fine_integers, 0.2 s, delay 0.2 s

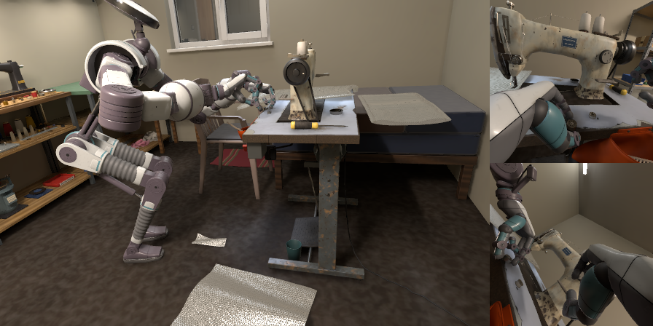R 700 -233 867, 86 -7 -51, 48 43 76, 13, tips 24 35 134, 26 82 135, 9 55 93. L 744 -62 774, -4 -69 -72, -95 26 -19, 18, tips 22 -31 153, 23 -85 154, 9 -54 93. Base. Camera 522 -1602 1132, 6 92 -39, 99 -10 -8
70037,-23311,86745,11903,18054,5997,1323,2398,3462,13373,2606,8179,13513,863,5471,9260,74441,-6244,77376,14617,-20847,8021,1796,2160,-3129,15275,2277,-8518,15449,887,-5412,9293,0,0,0

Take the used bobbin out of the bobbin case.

70039,-23313,86743,11903,18054,5996,1273,2406,3512,13373,2626,8124,13497,864,5472,9271,74441,-6241,77599,14617,-20846,8023,1803,2121,-3157,15257,2246,-8457,15450,884,-5416,9309,-9,8,4
